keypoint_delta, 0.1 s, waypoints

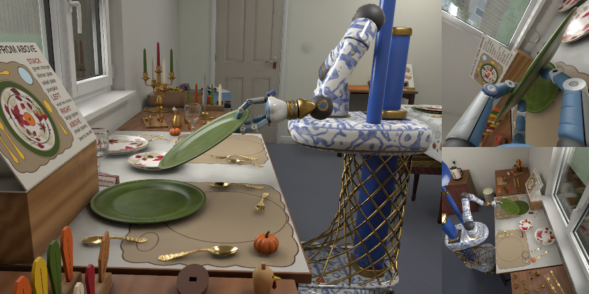R 53 207 1184, -99 11 1, 11 99 0, 60, tips 0 7 136, 42 33 147, -37 38 147. Base. Camera 457, 0 25 97, 100 -2 0

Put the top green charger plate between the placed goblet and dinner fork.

R501500500501511501496481501t500519478i497480499m501478501 B499499500
